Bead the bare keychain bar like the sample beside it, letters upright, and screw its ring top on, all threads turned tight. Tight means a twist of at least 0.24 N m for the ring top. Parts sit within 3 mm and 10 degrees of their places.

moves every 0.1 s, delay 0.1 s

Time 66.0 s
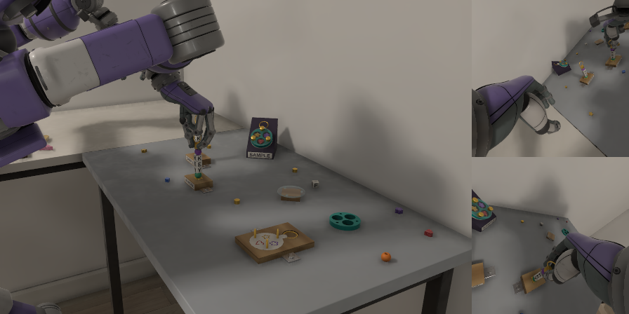C520 R479581490500600500590499456006t514536625i524557626m507557625r490542556e483516432 L431556563500600500400500491036t515479625i524428625m506428625r490460566e338536566

R501500500500543500500e482487526
R501500501500544500500e485493523
R500500501500540500500e488496518
R499501500500538500500e478482520
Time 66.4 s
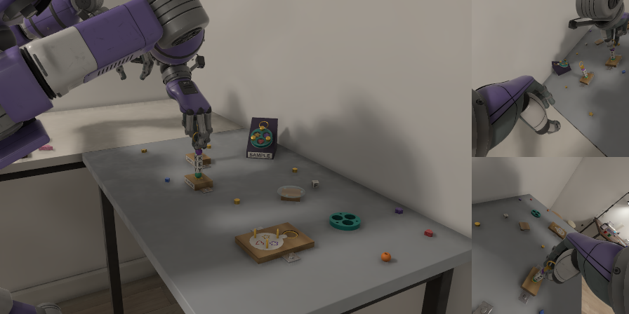C520 R480581491500600499547500412006t515536625i524557626m507557625r490543556e475510443 L431556563500600500400500491036t515479625i524428625m506428625r490460566e338536566

R500500500500527500500e474475518
R501499501500513500500
hold
R500500499500500500500
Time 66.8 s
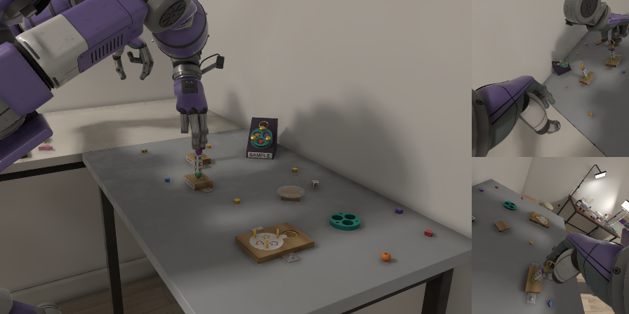C520 R480581491500600499516499401006t515536625i524557626m507557625r490543556e468504450 L431556563500600500400500491036t515479625i524428625m506428625r490460566e338536566

hold
hold
R500500500500499500500t503513496m499495498
R500500500500495500500t502506498i499496499m499497499
